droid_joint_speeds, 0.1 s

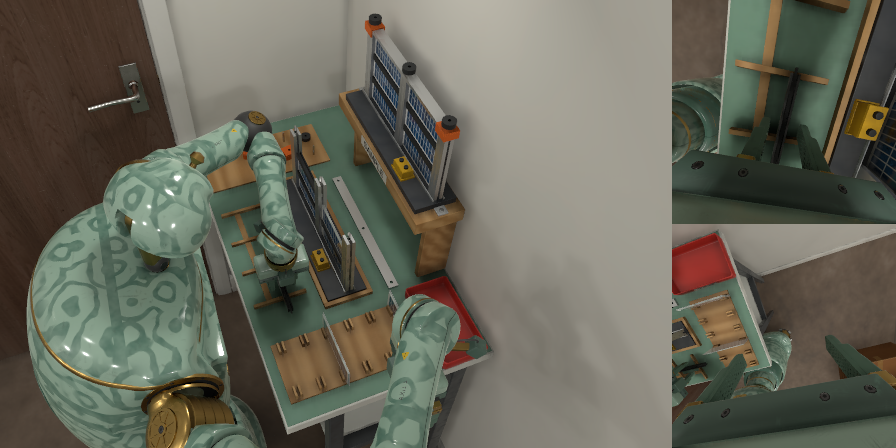R joints 140 54 -111 114 -102 112 -161, 438 -257 267, 1 0 -100, 0 -100 0, 110. L joints 85 39 -97 137 -150 118 150, 321 161 27, 0 15 -99, 100 1 0, 38. Torso joints 261. Base. Camera 176 -625 1259, 20 58 -79, 95 -32 1

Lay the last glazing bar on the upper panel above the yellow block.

[0.00, 0.00, 0.00, 0.00, 0.00, 0.00, 0.00, 0.00, -0.05, 0.01, -0.05, -0.02, -0.06, -0.05, 0.01, 0.65, 0.000, 0.000, 0.000, 0.00]
